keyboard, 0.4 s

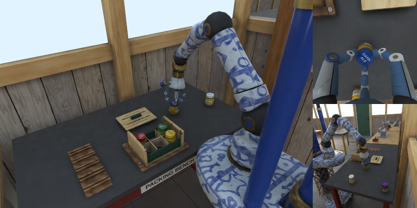R 71 588 980, -13 99 -9, 0 9 100, 38, tips 0 -26 146, 24 14 146, -23 13 146. Base. Camera 660, -2 52 86, 100 5 0

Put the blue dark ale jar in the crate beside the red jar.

> r26 x15 index 2 0 1 middle -2 1 1
